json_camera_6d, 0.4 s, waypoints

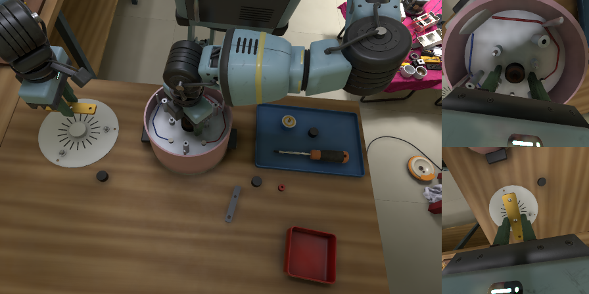R -327 -90 617, -7 40 92, -5 92 -40, 23. L -78 -62 708, -7 39 92, 67 70 -25, 56. Base. Camera 730, 7 -40 -92
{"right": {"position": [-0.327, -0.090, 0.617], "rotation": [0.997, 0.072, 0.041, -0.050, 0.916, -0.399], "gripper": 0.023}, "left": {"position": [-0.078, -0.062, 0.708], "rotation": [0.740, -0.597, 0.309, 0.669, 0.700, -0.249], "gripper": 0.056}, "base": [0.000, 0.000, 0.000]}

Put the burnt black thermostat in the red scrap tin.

{"right": {"position": [-0.327, -0.090, 0.617], "rotation": [0.997, 0.073, 0.041, -0.050, 0.915, -0.399], "gripper": 0.018}, "left": {"position": [-0.078, -0.062, 0.707], "rotation": [0.740, -0.597, 0.309, 0.669, 0.700, -0.249], "gripper": 0.033}, "base": [0.000, 0.000, 0.000]}
